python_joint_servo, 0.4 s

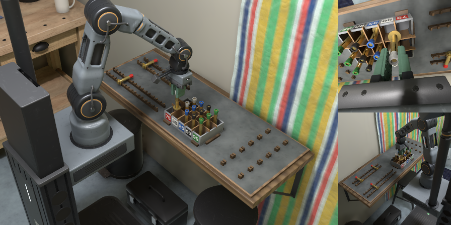R joints 16 10 123 -1 49 -14, 403 -100 170, -3 0 -100, 2 100 0, 15. Torso joints 541. Base. Camera -535 -1077 1216, 51 56 -65, 74 -67 1
arm.servo_j([0.278, 0.168, 2.140, -0.012, 0.857, -0.252])
arm.gripper.move(0.015)
torso.move(0.541)
base.move(0.000, 0.000, 0.000)

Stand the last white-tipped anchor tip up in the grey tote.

arm.servo_j([0.316, 0.183, 2.121, -0.012, 0.861, -0.290])
arm.gripper.move(0.010)
